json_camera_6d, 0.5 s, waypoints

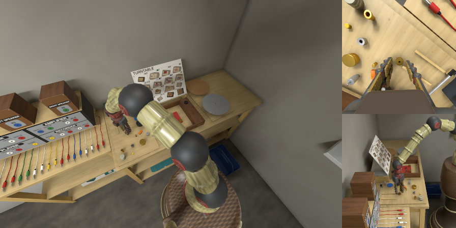R -350 126 963, 0 60 80, -90 -35 27, 41. Base. Camera 899, 0 -59 -80
{"arm": {"position": [-0.350, 0.126, 0.963], "rotation": [-0.443, 0.721, -0.533, -0.896, -0.355, 0.266], "gripper": 0.041}, "base": [0.000, 0.000, 0.000]}

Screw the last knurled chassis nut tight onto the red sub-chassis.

{"arm": {"position": [-0.351, 0.134, 0.972], "rotation": [-0.443, 0.717, -0.539, -0.896, -0.352, 0.269], "gripper": 0.041}, "base": [0.000, 0.000, 0.000]}
